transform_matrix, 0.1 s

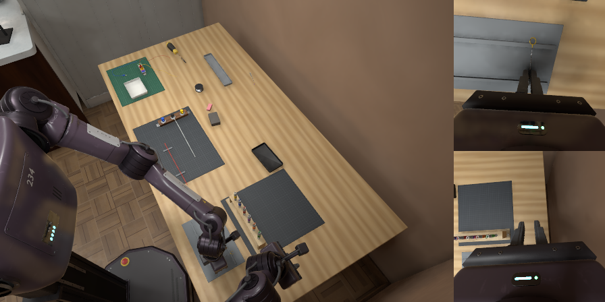R 668 -117 1010, 50 18 -85, 34 -94 0, 20. L 441 -29 817, 0 0 -100, 31 -95 0, 5. Base. Camera 488 -292 1905, 5 55 -83, 99 -16 -5
right matrix: 0.797 0.338 0.501 0.668 0.288 -0.941 0.178 -0.117 0.531 0.003 -0.847 1.010; gripper: 0.020
left matrix: 0.950 0.313 0.001 0.441 0.313 -0.950 0.003 -0.029 0.002 -0.003 -1.000 0.817; gripper: 0.005
base: 0.000 0.000 0.000

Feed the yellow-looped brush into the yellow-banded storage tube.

right matrix: 0.798 0.343 0.496 0.667 0.287 -0.939 0.187 -0.116 0.530 -0.006 -0.848 1.010
left matrix: 0.950 0.314 0.001 0.441 0.314 -0.950 0.001 -0.029 0.002 -0.001 -1.000 0.819; gripper: 0.006
